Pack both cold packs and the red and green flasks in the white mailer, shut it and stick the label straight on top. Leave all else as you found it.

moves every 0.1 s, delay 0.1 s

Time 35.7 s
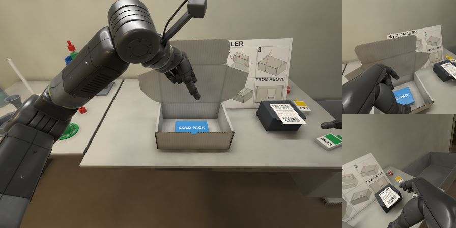C541 R600566323459562567585500552096t515488623i521606624m504606625r487607622l472604602e633569214 L513554343552585498497500400046t515495625i515411626m506456574r490460566l478461560e421557315 E514531

B512471499
B514466499
B517460499
B519456499
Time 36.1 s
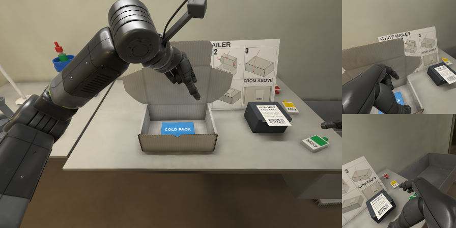C541 R600566323459562567585500552096t515488623i521606624m504606625r487607622l472604602e634570214 L513554344552585498497500400047t515496625i515411626m506456574r490460566l478461560e422557315 E514531

B520452499
B521447498
B523444498
B524441498
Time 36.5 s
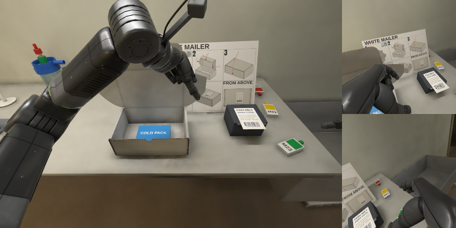C541 R600566323459562567585500552096t515488623i521606624m504606625r487607622l472604602e634569214 L513554343552586498497500400047t515496625i515411626m506456574r490460566l478461560e422557315 E514531

B525439498
B526437498
B527435498
B527434498
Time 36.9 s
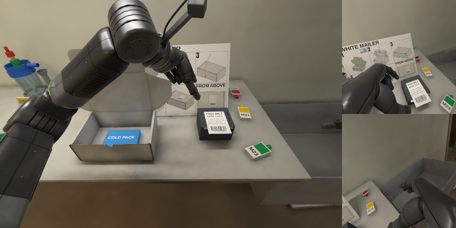C541 R600566323459562567585500552096t515488623i521606624m504606625r487607622l472604602e633569214 L513554343552586498497500400047t515496625i515411626m506456574r490460566l478461560e422557315 E514531

B528434498
B528433499
B527434498
B527435498
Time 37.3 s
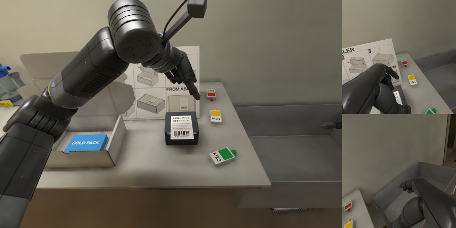C541 R600566323459562567585500552096t515488623i521606624m504606625r487607622l472604602e634569214 L513554343552586498498500400047t515496625i515411626m506456574r490460566l478461560e422557315 E514531

B526438498
B525439499
B524442498
B522446498
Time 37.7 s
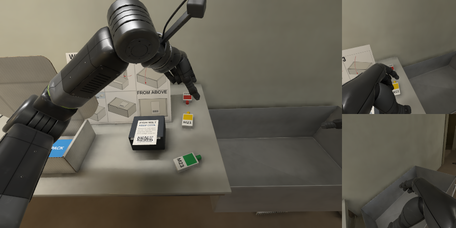C541 R600566323459562567585500552096t515488623i521606624m504606625r487607622l472604602e633569214 L513554343552586498498500400047t515496625i515411626m506456574r490460566l478461560e421557315 E514531

B521449498
B519454499
B517457499
B515463499
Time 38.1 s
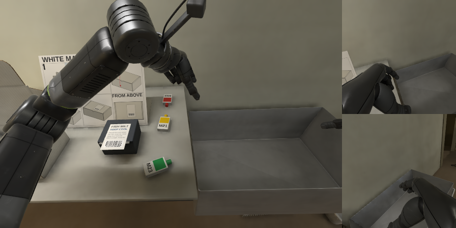C541 R599566323459562567585500552096t515488623i521606624m504606625r487607622l472604602e630569214 L513554343552586498498500400047t515496625i515411626m506456574r490460566l478461560e418557315 E514531

B513468499
B511473499
B509479500
B507485500
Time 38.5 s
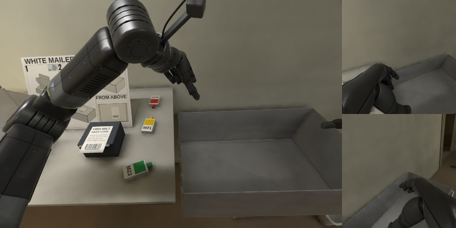C541 R599566323459561567585500552096t515488623i521606624m504606625r487607622l472604602e633569214 L513554343552586498498500400047t515496625i515411626m506456574r490460566l478461560e420557315 E514531

B504491500
hold
hold
hold
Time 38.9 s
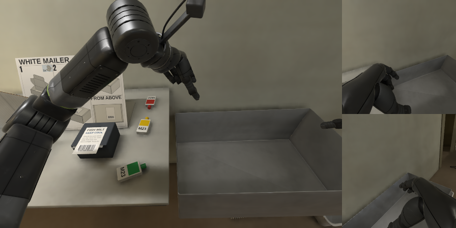C541 R599566323459562567585500552096t515488623i521606624m504606625r487607622l472604602e633569214 L513554343552586498498500400047t515496625i515411626m506456574r490460566l478461560e421557315 E514531

hold
hold
hold
hold
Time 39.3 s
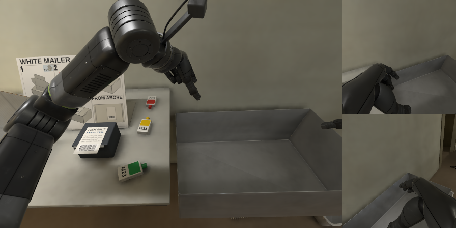C541 R600566323459562567585500552096t515488623i521606624m504606625r487607622l472604602e633569214 L513554343552586498497500400047t515496625i515411626m506456574r490460566l478461560e421557315 E514531

hold
L489510515500489500500
L480522530500478500500
L475528538500473500500
L475528538500473500500
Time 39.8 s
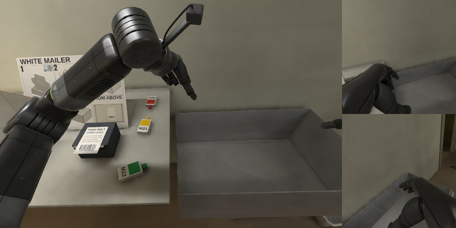C541 R600566323459562567585500552096t515488623i521606624m504606625r487607622l472604602e633569214 L508560352551586508517499402047t515496625i515411626m506456574r490460566l478461560e420560315 E514531

L475527538501472500500
L476527537501472500500
L477527537500473500500e508507501
L477528537500473500500e511506502
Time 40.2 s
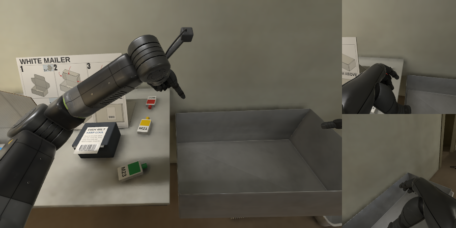C541 R600566323459562567585500552096t515488623i521606624m504606625r487607622l472604602e633569214 L498572369544586528554499416047t515496625i515411626m506456574r490460566l478461560e422564315 E514531

L476527538501473500500
L477527538501473501500
L477527538500473501500
L477527538500472500500
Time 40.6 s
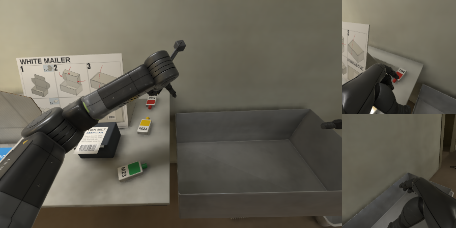C541 R600566323459562567585500552096t515488623i521606624m504606625r487607622l472604602e633569214 L488584386529586542582500443047t515496625i515411626m506456574r490460566l478461560e429567316 E514531

L477527539501472500500
L477526538501473500500
L471523533501477500500
L467518527501481500500
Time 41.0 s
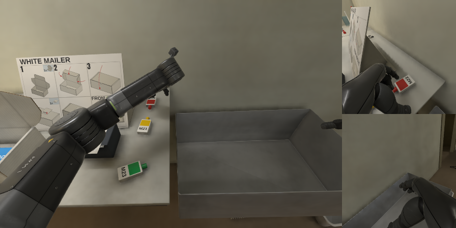C541 R600566323459562567585500552096t515488623i521606624m504606625r487607622l472604602e633569214 L477596402511586550598500479047t515496625i515411626m506456574r490460566l478461560e444568317 E514531

L476510516500488500500
L491502505
hold
hold
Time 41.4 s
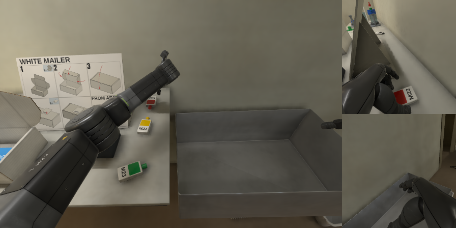C541 R600566323459562567585500552096t515488623i521606624m504606625r487607622l472604602e633569214 L469600408503586551600500493047t515496625i515411626m506456574r490460566l478461560e448567317 E514531

hold
L499517500e501505499
L498532501
L498532500
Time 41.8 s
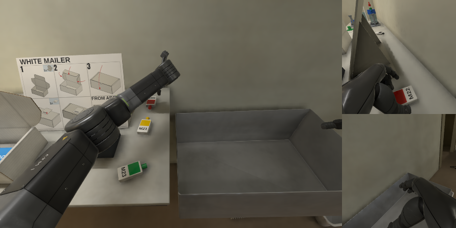C541 R600566323459562567585500552096t515488623i521606624m504606625r487607622l472604602e633569214 L469604408503586551600500493047t515496625i515411626m506456574r490460566l478461560e448569317 E514531

L499521500
L500510499
hold
L499500499
